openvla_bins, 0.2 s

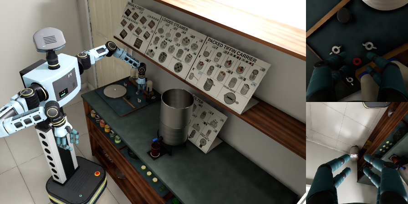R -420 218 1240, 22 83 51, 41 -55 73, 30, tips 18 -23 131, 19 23 131, -19 23 131, -19 -24 131. L -108 -106 2114, -9 79 61, -7 -62 78, 42, tips 18 30 131, 19 -29 131, -19 -29 131, -19 30 131. Base. Camera 1317, 5 -78 -62

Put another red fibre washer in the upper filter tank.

128 128 128 128 128 128 69 128 128 128 128 128 128 128 128 128 128 128 128 131 144 141 128 128 128 97 128 128 128 128 128 128 128 128 128 128 128 128 128 128 128
